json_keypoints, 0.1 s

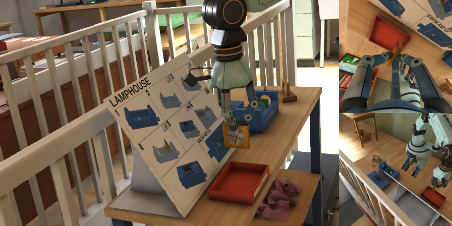R 384 474 152, -1 -1 -100, 4 -100 1, 5, tips 0 -15 146, 4 5 146, -9 5 144. Base. Camera 12 1350 521, 50 -80 -33, -87 -48 -13
{"arm": {"points": [385.6, 475.8, 272.2, 383.9, 487.1, 152.1, 384.8, 461.8, 152.4], "thumb": [0.0, -15.4, 146.4], "index": [3.8, 5.0, 145.5], "middle": [-8.9, 5.2, 144.3]}, "base": [0.0, 0.0, 0.000]}

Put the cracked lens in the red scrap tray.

{"arm": {"points": [382.0, 492.6, 242.4, 380.6, 502.0, 122.4, 381.3, 482.1, 122.4], "thumb": [0.0, -0.7, 138.8], "index": [-3.3, -9.8, 137.5], "middle": [-3.9, -1.7, 140.3]}}
